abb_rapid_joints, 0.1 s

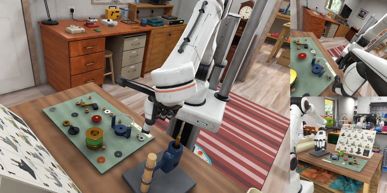R joints -2 25 89 -60 132 126, 518 -62 90, -2 -13 -99, -98 -20 5, 14, tips 24 41 155, 24 92 156, 9 62 105, -14 57 94, -30 56 85. Torso joints 440. Base. Camera 1015 96 520, -79 -30 -53, -43 89 15
MoveAbsJ [-2.5,24.9,88.8,-59.9,131.6,126.3], vmax, fine, tool0;
g_MoveTo 14.4;
Set_thumb [24.4,41.5,154.6];
Set_index [24.3,92.3,156.3];
Set_middle [9.3,62.0,105.2];
Set_ring [-13.8,57.1,94.0];
Set_little [-30.4,55.9,85.0];
Set_torso [439.6];
Set_base [0.0,0.0,0.0];

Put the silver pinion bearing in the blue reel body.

MoveAbsJ [-0.7,24.8,89.1,-54.3,128.9,133.9], vmax, fine, tool0;
g_MoveTo 14.6;
Set_thumb [24.1,41.1,154.5];
Set_index [24.1,92.2,156.3];
Set_middle [9.2,61.7,105.0];
Set_ring [-13.7,56.9,93.8];
Set_little [-30.1,56.0,84.8];
